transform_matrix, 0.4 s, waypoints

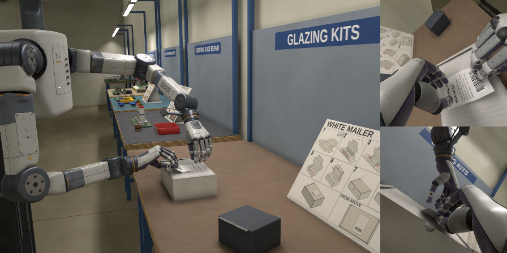R 491 34 101, 83 17 -53, 51 16 85, 0, tips 16 41 124, 21 51 124, 5 51 125, -12 47 121, -27 49 109. L 570 60 116, 0 -1 -100, -38 93 -1, 26, tips 15 -26 124, 21 -68 125, 4 -68 125, -12 -68 122, -27 -70 110. Base. Camera 522 -1240 480, 2 98 -18, 100 -3 -3
right matrix: -0.230 0.506 0.831 0.491 0.972 0.158 0.173 0.034 -0.044 0.848 -0.528 0.101; gripper: 0.000; thumb: 0.016 0.041 0.124; index: 0.021 0.051 0.124; middle: 0.005 0.051 0.125; ring: -0.012 0.047 0.121; little: -0.027 0.049 0.109
left matrix: -0.926 -0.377 0.002 0.570 -0.377 0.926 -0.014 0.060 0.003 -0.013 -1.000 0.116; gripper: 0.026; thumb: 0.015 -0.026 0.124; index: 0.021 -0.068 0.125; middle: 0.004 -0.068 0.125; ring: -0.012 -0.068 0.122; little: -0.027 -0.070 0.110
base: 0.000 0.000 0.000

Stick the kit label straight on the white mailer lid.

right matrix: -0.230 0.507 0.831 0.491 0.972 0.156 0.173 0.034 -0.042 0.848 -0.529 0.101; thumb: 0.016 0.057 0.117; index: 0.020 0.040 0.119; middle: 0.004 0.046 0.123; ring: -0.012 0.044 0.120; little: -0.027 0.050 0.109
left matrix: -0.933 -0.359 0.003 0.572 -0.359 0.933 -0.013 0.056 0.002 -0.013 -1.000 0.094; gripper: 0.031; thumb: 0.015 -0.023 0.124; index: 0.021 -0.070 0.125; middle: 0.004 -0.070 0.125; ring: -0.012 -0.070 0.122; little: -0.027 -0.072 0.110
